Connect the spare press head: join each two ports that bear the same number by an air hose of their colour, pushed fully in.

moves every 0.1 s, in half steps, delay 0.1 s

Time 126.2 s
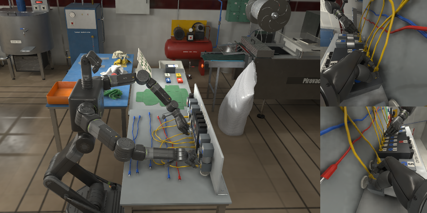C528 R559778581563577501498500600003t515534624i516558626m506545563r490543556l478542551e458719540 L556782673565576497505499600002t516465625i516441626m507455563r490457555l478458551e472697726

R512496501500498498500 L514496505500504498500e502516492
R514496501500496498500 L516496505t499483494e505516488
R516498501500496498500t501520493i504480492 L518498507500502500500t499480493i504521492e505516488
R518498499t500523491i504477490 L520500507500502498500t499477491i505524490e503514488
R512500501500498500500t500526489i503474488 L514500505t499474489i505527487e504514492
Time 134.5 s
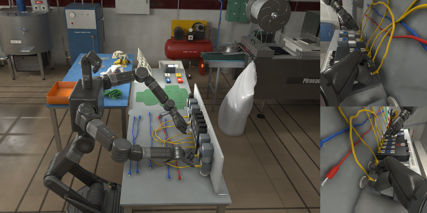C528 R554773580565576500498502600013t515527624i515566626m506543574r490540566l478539559e453715534 L551777674565576505495498600011t515472624i515434625m507457575r490460566l479461559e469692733

R436454507496528498500e463424466 L436454541504474498500
R446472510498528500500 L446468540502472500500
R454482508500528500500 L454476538502472500500
R458486508500528500500 L458478536502472500500
R458488506502528500500 L456482536500472498500e474500541
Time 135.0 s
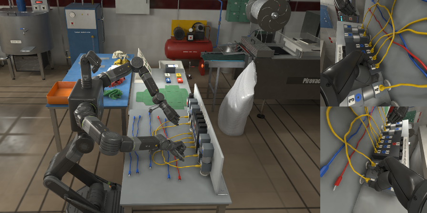C528 R538763581564574481523505597013t515527624i515566626m506543574r490540566l478539559e443697524 L535766685562575524471494595011t515472624i515434625m507457575r490460566l479461559e459678745

R456486506500532500500 L452480540500468498500e472518551
R452486506500536498500 L446482546500464498500e469532557
R450484508498540498500 L444482552502462500500e467536557
R448488508498540500500 L442486553502460502500e470536549
R446490508498540502500 L441490555504460504500e472530541
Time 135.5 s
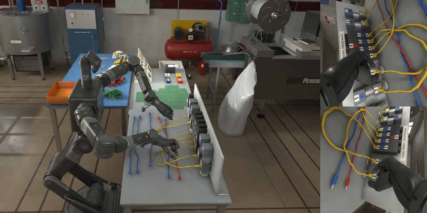C528 R526760581556574463550505586013t515527624i516566626m506543574r490540566l478539559e438701521 L522762696553574541444494583011t515472624i515434625m507457575r490460566l479461559e451684759

R442496507496538504500 L439492555504462504500e472528537
R440496505496538508500 L437492557506462506500e475522529
R436498505494538510500 L433496559506462510500e475512527
R436504505493536512500 L431502559507464512500e479502519
R436504507491534514500 L433500559507464514500
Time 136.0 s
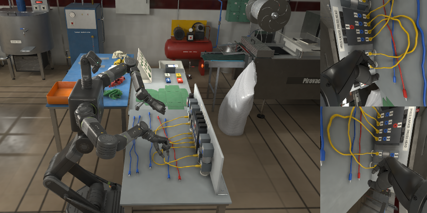C528 R510760582537575444575511565013t515527624i516566626m506543574r490540566l478539559e443701524 L505760712532575558421487559011t515472624i515434625m507457575r490460566l479461559e444689766

R434512505491534518500 L431510559507466518500
R432512505491532518500 L431510559507466518500
R432516505491532520500 L429516559509468520500
R430518505491532522500e541500534 L427520561509468522500e473522523
R430524503491532522500e539504534 L425526561507468520500
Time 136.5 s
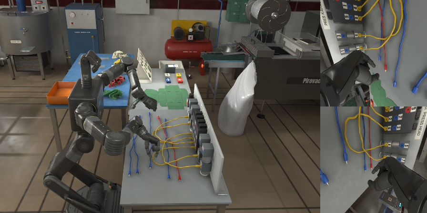C528 R492763583508574433588527540013t515527624i516566626m506543574r490540566l478539559e452702531 L486763727502573568410471533011t515472624i515434625m507457575r490460566l479461559e438691772

R428530503491532518500e535514532 L425532563507468516500
R426546503491532512500 L425544561508470508500
R428560503494530504500e531536533 L431554555506472502500e457550524
R448558502496522494500e523534527 L452552538504480492500e467550521
R470544501499512488500 L473544521503488488500
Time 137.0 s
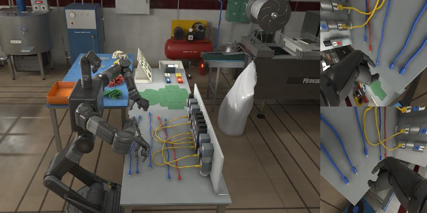C528 R475773583484569430591538516013t515527624i516566626m506543574r490540566l478539559e458707537 L469773741479569569408462510011t515472624i515434625m507457575r490460566l479461559e430698777

R488528499501506488500 L490528506503496488500
R496516498 L496514500
R500506498500500498500 L500504498500500496500
R500502498 Le494508504
L500500498
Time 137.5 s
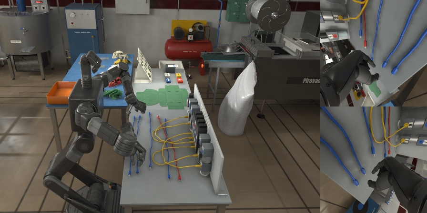C528 R471780583485570430595531511013t515527624i516566626m506543574r490540566l478539559e460712540 L466780743480570569405469504011t515472624i515434625m507457575r490460566l479461559e428704779

L498500500
hold
hold
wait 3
R502500498 L500498496
hold
